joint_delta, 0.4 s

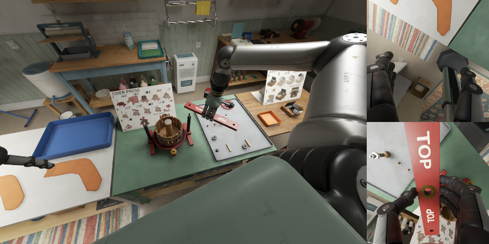R joints 113 61 -120 111 -76 6 13, 489 -346 1080, 0 0 -100, -56 83 0, 38, tips 0 -28 144, 23 28 146, 0 28 146, -23 28 146. L joints -19 135 25 128 -74 28 -108, 406 387 1218, -6 20 -98, 24 -95 -21, 126, tips 0 76 145, 23 -74 147, 0 -74 147, -23 -74 147. Torso joints 874. Base. Head -24 52. Camera 138 -17 1594, 55 -26 -79, -41 -91 1

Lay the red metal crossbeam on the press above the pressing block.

R478340516476545529284485t500524492i500486496m500486497r500485496 L502499500502499501501500 B500500500
